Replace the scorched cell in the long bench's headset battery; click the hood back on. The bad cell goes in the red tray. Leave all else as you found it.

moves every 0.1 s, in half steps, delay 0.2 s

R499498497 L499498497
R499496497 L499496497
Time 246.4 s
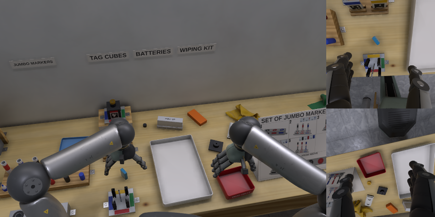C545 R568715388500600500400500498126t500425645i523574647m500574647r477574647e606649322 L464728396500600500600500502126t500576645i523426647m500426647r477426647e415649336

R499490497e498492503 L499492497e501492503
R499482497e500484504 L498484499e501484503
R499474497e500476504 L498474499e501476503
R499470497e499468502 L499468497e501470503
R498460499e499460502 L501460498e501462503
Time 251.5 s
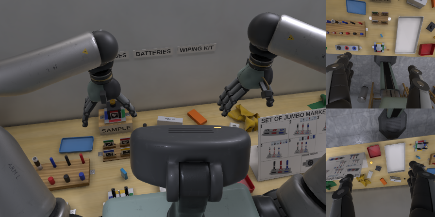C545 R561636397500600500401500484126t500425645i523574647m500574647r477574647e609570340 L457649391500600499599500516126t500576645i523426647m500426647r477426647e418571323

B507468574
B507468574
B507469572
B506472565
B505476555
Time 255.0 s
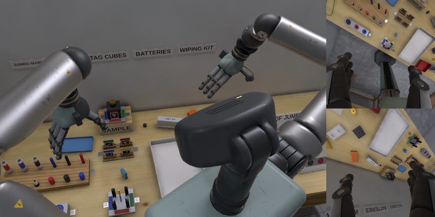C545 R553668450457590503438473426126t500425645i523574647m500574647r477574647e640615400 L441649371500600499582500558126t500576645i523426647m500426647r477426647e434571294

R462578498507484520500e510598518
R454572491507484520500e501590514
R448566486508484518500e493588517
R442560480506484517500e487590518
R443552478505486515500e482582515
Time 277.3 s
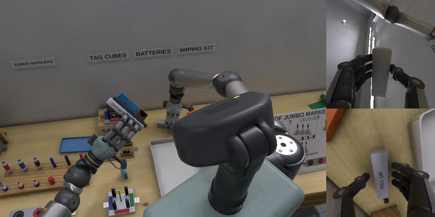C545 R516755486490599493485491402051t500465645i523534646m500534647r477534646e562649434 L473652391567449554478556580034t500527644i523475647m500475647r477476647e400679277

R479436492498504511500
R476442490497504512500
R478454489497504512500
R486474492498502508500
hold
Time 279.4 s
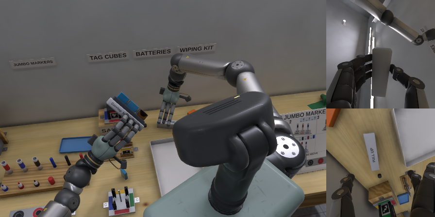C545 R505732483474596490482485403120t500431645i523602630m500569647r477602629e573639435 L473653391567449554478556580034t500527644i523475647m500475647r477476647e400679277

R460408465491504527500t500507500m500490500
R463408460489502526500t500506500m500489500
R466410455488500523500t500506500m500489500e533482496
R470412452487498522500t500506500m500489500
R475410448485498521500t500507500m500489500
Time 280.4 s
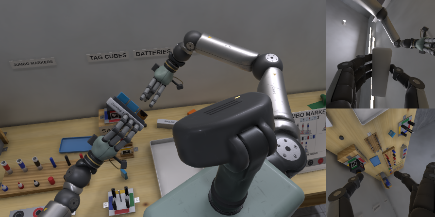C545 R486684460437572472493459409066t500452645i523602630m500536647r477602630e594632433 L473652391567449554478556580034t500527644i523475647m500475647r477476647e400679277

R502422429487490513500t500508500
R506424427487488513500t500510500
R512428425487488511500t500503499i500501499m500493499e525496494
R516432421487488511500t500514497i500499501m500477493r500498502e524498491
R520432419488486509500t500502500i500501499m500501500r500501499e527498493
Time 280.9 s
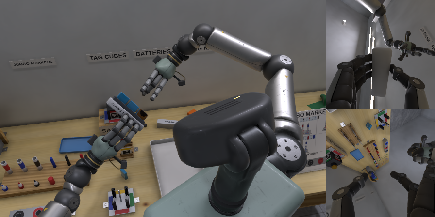C545 R485663441431559459507448415049t500464646i523601630m500530647r477602630e602632431 L473652391567449554478556580034t500527644i523475647m500475647r477476647e400679277

R523438418489484507500t500502500i500502498r500501499
R525440419490484508500t500499501i500502498m500512503
R526448425491486507500
R523460434492488505500
R517472443494488503500i500503497
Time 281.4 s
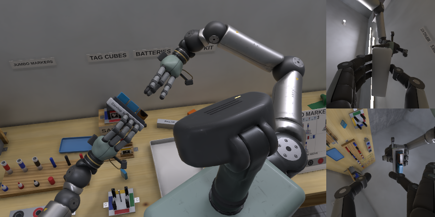C545 R491645419432549445521441422043t500468645i523601631m500529647r477601630e609632428 L473652391567449554478556580034t500527644i523475647m500475647r477476647e400679277

R503488455
R492500470497496501500
R491504483
hold
hold
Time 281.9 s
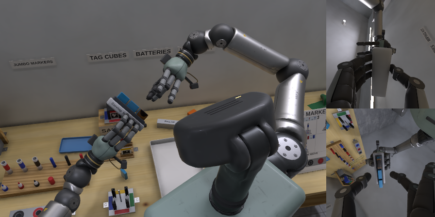C545 R492641408436545438528438426043t500468645i523601631m500529647r477601630e610634428 L473652391567449554478556580034t500527644i523475647m500475647r477476647e400679277

R502498497
hold
Lt500467486r500521492
B499500499
B492495489
B479488473
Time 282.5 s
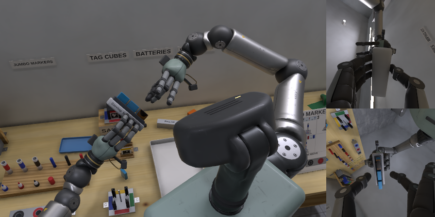C545 R492641407436545438528438426043t500468645i523601631m500529647r477601630e610634428 L473652391567449554478556580034t500527644i523476646m500476647r477476646e401679277

B465482457
B457478448
B459478449
B467482459
B479490474
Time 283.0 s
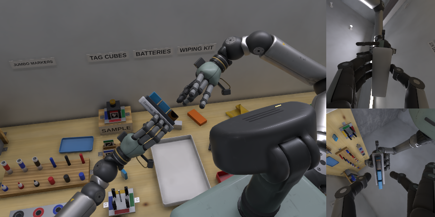C545 R528640403427544449517439423043t500468645i523601631m500529647r477601630e646634406 L508652389575449543490555583034t500527644i523476646m500476647r477476646e416679289

hold
L481502505
hold
hold
hold
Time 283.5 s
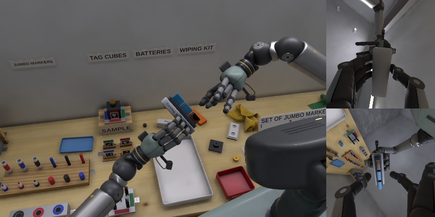C545 R533642402425545452513438423043t500468645i523601631m500529647r477601630e654634399 L512653390576449540494556583034t500527644i523476646m500476647r477476646e421679292

hold
hold
hold
hold
hold
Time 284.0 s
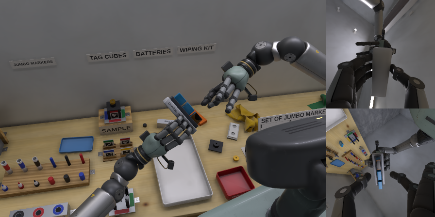C545 R536641401425545452513438422043t500468645i523601631m500529647r477601630e656634399 L515652389576449540494556583034t500527644i523476646m500476647r477476646e421679292

R489514484499500502500t500503500i500502498m500497500
R477530472t500505500m500495500
R471532471497498501500t500505500m500495500
R469524477t500505500m500495500
R473518482t500505500m500495500
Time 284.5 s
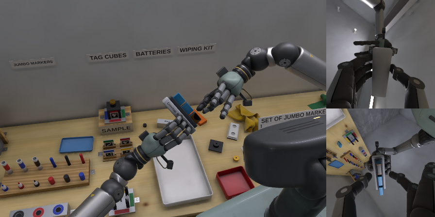C545 R531646398425544451514437423036t500472645i523600632m500526647r477601630e654637400 L515652389576449540494556583034t500527644i523476646m500476647r477476646e421679292

R480512486t500505500m500495500
R492506490t500505500m500495500
Rt500505500m500495500
Rt500505500m500495500
Rt500505500m500495500
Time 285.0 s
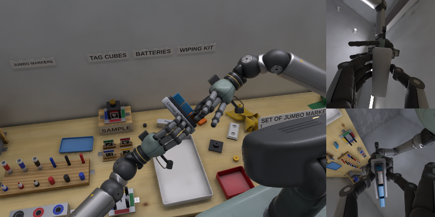C545 R527649395425544450514437424022t500479645i523600632m500519647r477601630e651638402 L515652389576449540494556583034t500527644i523476646m500476647r477476646e421679292

Rt500505500m500495500
Rt500505500m500495500
Rt500505500m500495500
Rt500500499m500495500
Rt500506497i500502498m500491496r500501499
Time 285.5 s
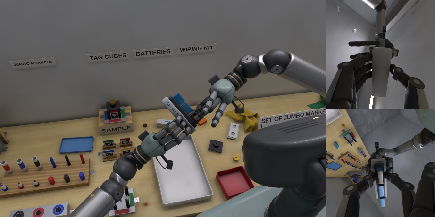C545 R527649395425544450514437424010t500484645i523600632m500512647r477601630e652638401 L514652389576449540494556583034t500527644i523476646m500476647r477476646e421679292

Rt500517492i500499500m500476487r500498501
Rt500527486i500497503m500464476r500495504
Rt500528484i500495504m500462473r500493505
Ri500495504r500495504
Rt500527485i500495504r500497502
R502496497i500495503m500461473r500499501
R504496498r500499501
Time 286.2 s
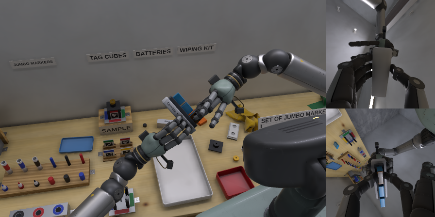C545 R527649395425544450514437424006t500487644i523593637m500510646r477590639e651638402 L515652389576449540494556583034t500527644i523476646m500476647r477476646e421679292

Ri500497502r500498501
Ri500495503r500499501
hold
hold
R507494500
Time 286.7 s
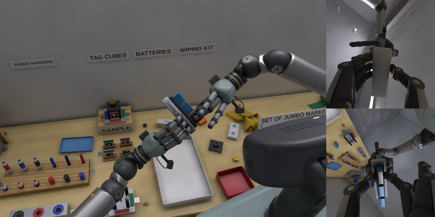C545 R527649395425544450514437424006t500486644i523587641m500510646r477587642e652638401 L515652389576449540494556583034t500527644i523476647m500476647r477476646e421679292

R514490504i500498501
R521486508
R526482511
R530478516i500498501r500501499
R535474519
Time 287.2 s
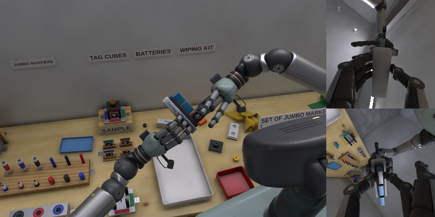C545 R529648396425544450514437424006t500486644i523583643m500510646r477588641e653638400 L515652389576449540494556583034t500527645i523476647m500476647r477476646e421679292

R541472522
R544470524
R545474522501502498500t500526486i500498501
R542486523502502497500
R527526518508502491500
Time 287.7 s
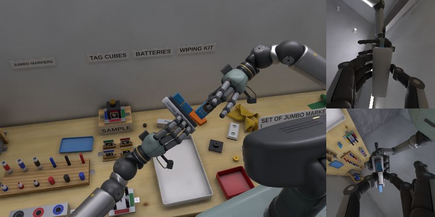C545 R539642402425543451514437424006t500486644i523582644m500510646r477584643e658635397 L514652389576449540494556583034t500527645i523476647m500476647r477476646e421679292

R509572512512504484500
R500596504517504480500e494496503
R500602500518504478500e492498505
R506602497519502479500e492502505
R512602495519500479500
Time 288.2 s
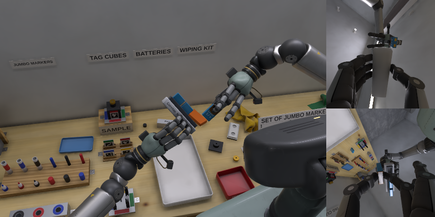C545 R544657406430557458504444417006t500486644i523580644m500510646r477584643e659634396 L514652389576449540494556583034t500527645i523476647m500476647r477476646e421679292

R517600494520498477500
R523602493520496477500
R529598490520494477500
R537596489521492476500
R542592488522490474500
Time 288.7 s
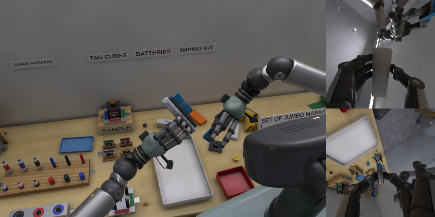C545 R549686405444577469495459409006t500486644i523580644m500510646r477584643e657637398 L515652389576449540494556583034t500527645i523476647m500476647r477476646e421679292

R550590486522486474500e493504508
R556582484524484475500
R555568486523482477500
R558560485523480477500
R558552485522478478500e496486502 Lt500466485m500520492r500519493
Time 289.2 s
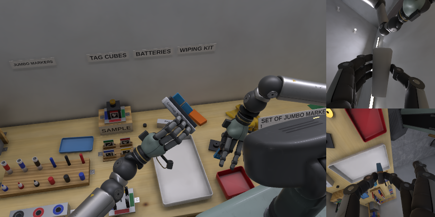C545 R562711402467593481500480402006t500486644i523580644m500510646r477584643e656639399 L515652389576449540494556583034t500527645i523476647m500476647r477476646e421679292

R560550485522476478500e492476502
R560548485520476477500e490476506
R555546486517480480500e484484507
R548544489513484482500e486496508
R538536490508486486500
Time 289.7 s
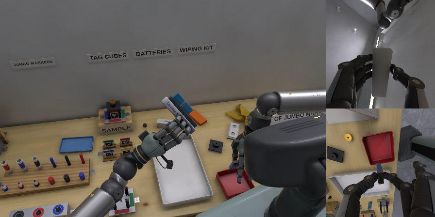C545 R578726398490599495518497402006t500486644i523580644m500510646r477584643e655635399 L515652389576449540494556583034t500527645i523476647m500476646r477476646e421679292

R527528493504490489500
R515514495
R504502498501498498500
hold
R499498497
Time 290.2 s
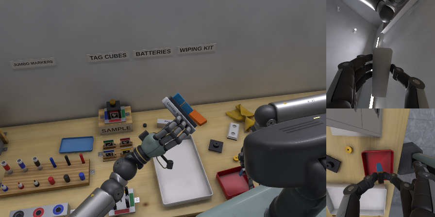C545 R586734397500600500527500404006t500486644i523580644m500510646r477584643e654637400 L515652389576449540494556583034t500527645i523476647m500476646r477476646e421679292

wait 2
R501498498
R499504497498502499500
R483530497489504496500
R466556498481508493500
R470566499484506495500m500461472
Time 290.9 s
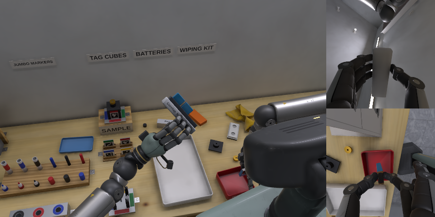C545 R585736396501600497526496404006t500486644i523580644m500510646r477584643e651638402 L515652389576449540494556583034t500527645i523476647m500476646r477476646e421679292

R485560498
R498552496
R500542496
R501530498
R500520500e496506502
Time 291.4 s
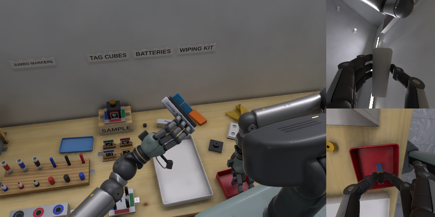C545 R581752396504599490524489403006t500486644i523580644m500510646r477584643e642646407 L515652389576449540494556583034t500527645i523476647m500476646r477476646e421679292

R499510497e496500502
hold
hold
hold
Rt500514494m500478488r500502499
R501500498t500499500m500499500r500501500
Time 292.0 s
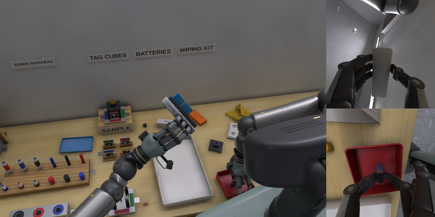C545 R581755396503599490524490403006t500487644i523580644m500510646r477584643e641647407 L514652389576449540494556583034t500527645i523476647m500476646r477476646e421679292

Rm500500501
R502500497t500499500m500499500
Rm500500499r500499500
Rt500499500i500501499m500500499r500501500
Rt500495500i500505497m500506499r500503498
R501496498t500489500i500513492m500511499r500511493 L498498496
R501480498t500486501i500514492m500513500r500511492 L481494489
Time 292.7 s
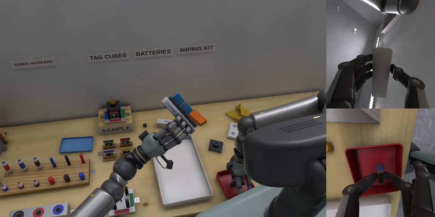C545 R581755396503599490524489403012t500484644i523581644m500513646r477585643e641647407 L514652389576449540494556583034t500527645i523476647m500476646r477476646e421679292

R501462498t500486501i500513491m500512501r500510493 L463492480
R498440499500498500500t500489501i500510492m500510501 L449488472
R495424501502496501500i500505496r500505496 L441488470
R481416509503486502500t500497500r500504496e487442502 L437486470
R468420516505474503500r500504496e473430507 L437488470
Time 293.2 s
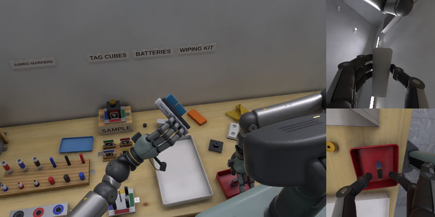C545 R581745397503599490525489404043t500468645i523596635m500529647r477596635e644641406 L506651385576449540494556583034t500527645i523476647m500476646r477476646e418674283

R457430518506468506500i500504496e471444506 L437488470
R454440519506464506500e466448506 L437486470
R452452518507464504500i500503497e456448507 L438486471
R449458519507464504500e454458507 L438486471
R444466520504464505500e451470508 L439488469
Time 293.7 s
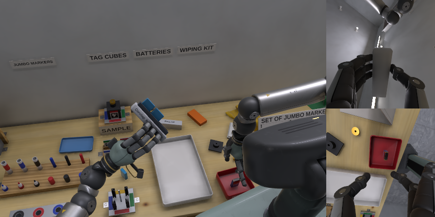C545 R570726402500600495549496413047t500466645i523599632m500531647r477596634e636625407 L488648377576449540494556583033t500527645i523476647m500476646r477476646e416666270

R439474520502464504500 L445488472
R439482520502464501500i500504496 L453490477
R439486517502462501500 L463490480
R438486514501462503500 L479494488i500521492m500520493r500518494
R438484514501464503500
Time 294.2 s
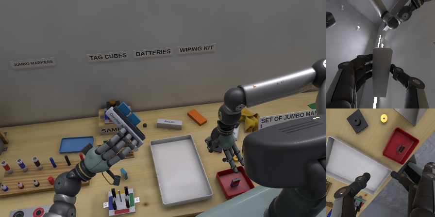C545 R554719408498600498576500435047t500466645i523600632m500531647r477596634e621619409 L473645370576449540494556583033t500527645i523476647m500476646r477476646e415661262

R442480512502464501500
R443476510504464500500
R444472509506464501500
R448470506508464502500e451474489
R447464503508462502500e451468485
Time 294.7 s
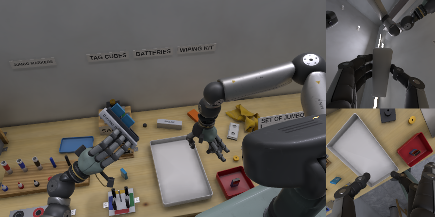C545 R537714412498600500594502465047t500466645i523600631m500531647r477596634e605615409 L471645369576449540494556583033t500527645i523476646m500476646r477476646e415661262

R451464501506464501500
R451462501507464500500
R452464499507464500500
R451462497507464500500
R452464495508466498500
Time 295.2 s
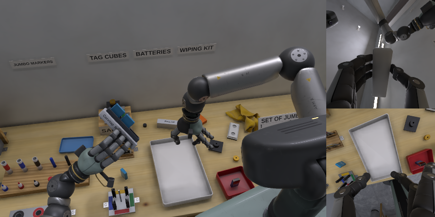C545 R522705413496600506600504500047t500466645i523600631m500531647r477596634e593607405 L471645369576449540494556583033t500527645i523476646m500476646r477476646e415661262

R455464494508466498500
R454464491508464498500
R454464491508464498500
R457466491508464498500
R464472490508470498500
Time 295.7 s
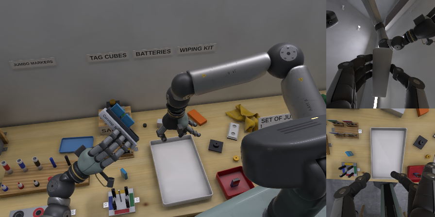C545 R508695412495599512594500533047t500466645i523600631m500531647r477596634e581600398 L471645369576449540494556583033t500527645i523476646m500476646r477476646e415661262

R473476491506478497500
R487486495503488499500
hold
hold
R505498499500500500500
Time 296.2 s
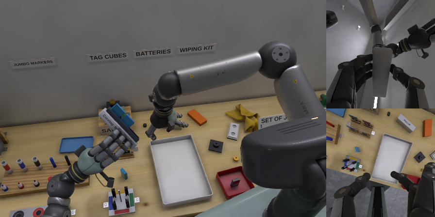C545 R499689411495599516585496552047t500466645i523600631m500531647r477596634e575597394 L471645369576449540494556583033t500527645i523476646m500476646r477476646e415661262

hold
hold
hold
L507496500
hold
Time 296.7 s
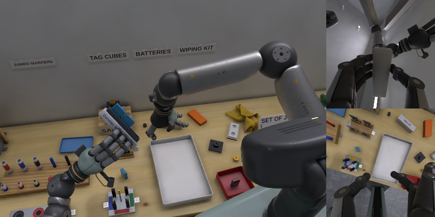C545 R500689411495599516585496552047t500466645i523600631m500531647r477596634e575597394 L471645369576449540494556583033t500527645i523476646m500476646r477476646e415661262

hold
L503498499
hold
B503502504
B513507515
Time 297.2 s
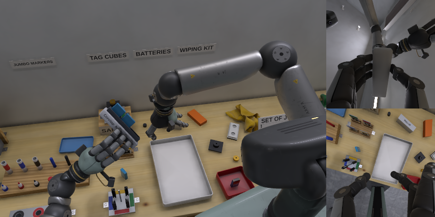C545 R500689411495599516585496552047t500466645i523600631m500531647r477596634e575597394 L471645370576449540494556583033t500527645i523476646m500476646r477476646e415661262

R500500500 B526515530
B536521543
B540524547
B539524546
B531519536
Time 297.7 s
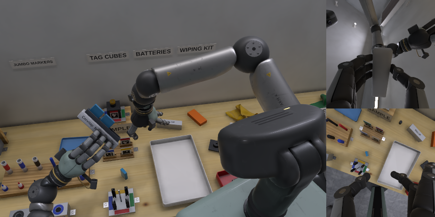C545 R472689413493599515579497562047t500466645i523600631m500531647r477596634e548597404 L449645368571449549484556582033t500527645i523476646m500476646r477476646e406661255

B520511524
hold
hold
hold
L499498502500498500500
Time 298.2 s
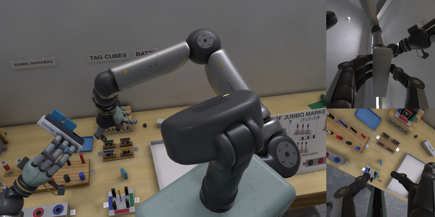C545 R454689411492599514574496567047t500466645i523600631m500531647r477596634e532597409 L435644365567449553478556580033t500527645i523476646m500476646r477476646e400660249

L489504503
hold
hold
hold
L511494497
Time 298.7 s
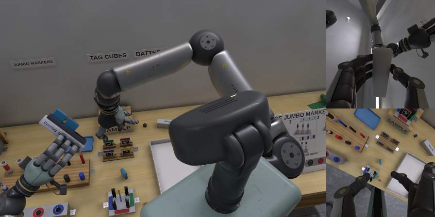C545 R453689411492599514574496567047t500466645i523600631m500531647r477596634e531597409 L433645365567449554478556580033t500527645i523476646m500476646r477476646e400661249

hold
R500516500498500499500
R496558502497500494500
R497594505494502490500 L502500501
R499606502494502490500
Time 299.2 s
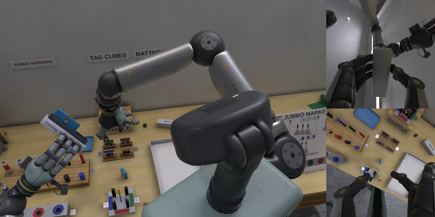C545 R454694412494599513574496567047t500466645i523600631m500531647r477596634e529600409 L435645365567449554478556580033t500527645i523476646m500476646r477476646e400661249

R503604499493500491500
R506598497495500492500
R509592493495500492500
R509576493497500494500
R508564495499498495500
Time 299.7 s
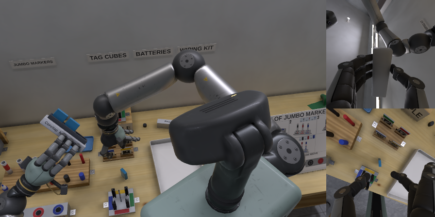C545 R454723411503600508574492567047t500466645i523600631m500531647r477596634e519617411 L434645365567449554478556580033t500527645i523476646m500476646r477476646e400661249

R508550495499498497500
R506534494499500497500
hold
hold
R504498498
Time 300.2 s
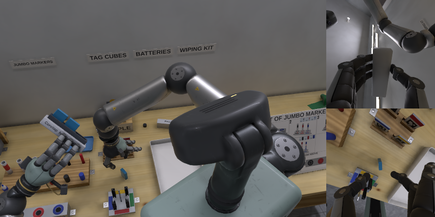C545 R455735410507600507573490568047t500466645i523600631m500531647r477596634e515625410 L434645365567449554478556580033t500527645i523476646m500476646r477476646e400661249

hold
hold
R510534499500498500500t500502500i500503498m500499500r500506495
R517568499499496502500t500505500m500495500
R515578498t500506500
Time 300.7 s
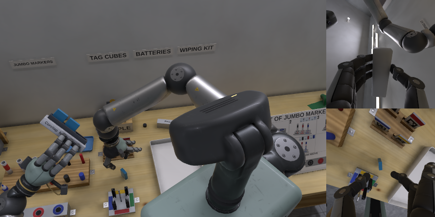C545 R456737410507600507573490568047t500466645i523600631m500531647r477597634e515627410 L434645365567449554478556580033t500527645i523476646m500476646r477476646e400661249

R509564501t500506500m500495500r500503497
R504552498t500506500m500495500
R504536498t500506500m500495500
R502518497t500506500m500495500
Rt500506500m500495500
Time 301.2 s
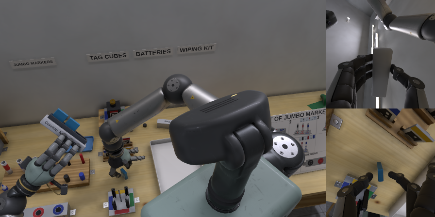C545 R458754410507600507572491569032t500474645i523602629m500524647r477600631e513638410 L434645365567449554478556580033t500527645i523476646m500476646r477476646e400661249

Rt500506500m500495500
Rt500506500m500495500
Rt500506500m500495500
Rt500506500m500495500
Rt500506500m500495500
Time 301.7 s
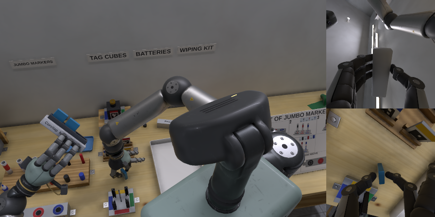C545 R458755410506600507572491569017t500483645i523602629m500517647r477600632e513639410 L434645365567449554478556580033t500527645i523476646m500476646r477476646e400661249

Rt500506500m500494500
Rt500501499m500498499
Rt500509495i500497502m500485493r500501499
Rt500518490i500494505m500472484r500498501
Rt500525487i500494505m500464478r500495504
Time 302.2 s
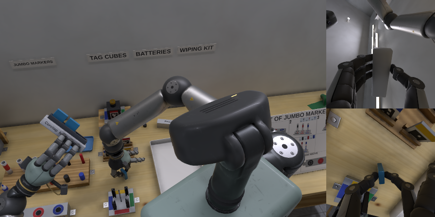C545 R458755410506600507572491569009t500487645i523602630m500513647r477599632e513638410 L434645365567449554478556580033t500527645i523476646m500476646r477476646e400661249

Rt500523488i500494505m500465479r500494504
Ri500494505m500466479r500496503
R503496499i500493505r500498502
R503482499i500493504
R504462500i500493504r500499500
